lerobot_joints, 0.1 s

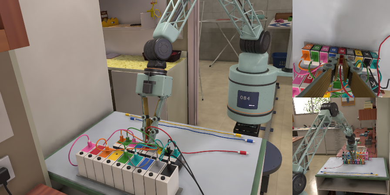R joints 17 46 90 17 25 -31, 972 -254 94, 37 1 -93, 0 100 1, 10. Torso joints 49. Base. Camera 1692 170 597, -80 -47 -38, -48 87 -7
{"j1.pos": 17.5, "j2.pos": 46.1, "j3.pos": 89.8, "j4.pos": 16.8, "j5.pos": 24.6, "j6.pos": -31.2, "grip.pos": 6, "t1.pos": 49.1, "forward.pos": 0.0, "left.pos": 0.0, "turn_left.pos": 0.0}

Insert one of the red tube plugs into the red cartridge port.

{"j1.pos": 17.3, "j2.pos": 47.5, "j3.pos": 89.1, "j4.pos": 15.7, "j5.pos": 24.8, "j6.pos": -30.2, "grip.pos": 0, "t1.pos": 48.7, "forward.pos": 0.1, "left.pos": 0.0, "turn_left.pos": 0.0}
